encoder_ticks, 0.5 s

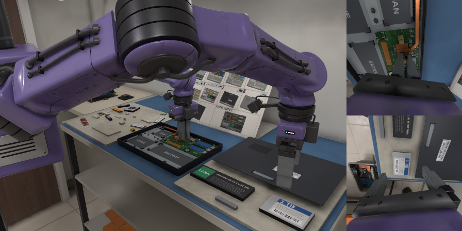R joints 130 50 29 80 98 83 -132, 555 -407 116, 0 0 -100, 87 50 0, 94. L joints 88 15 80 74 -60 -96 -2, 547 32 33, 0 -1 -100, 100 -1 0, 11. Torso joints 697. Base. Camera 94 -742 445, 44 83 -35, 87 -48 -4
3530,2613,2382,2962,3162,2987,540,94,3053,2214,2964,2895,1370,951,2031,11,697,0,0,2048

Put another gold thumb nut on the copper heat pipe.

3530,2610,2377,2961,3167,2982,541,94,2994,2201,3044,2862,1327,886,1471,0,699,0,0,2048
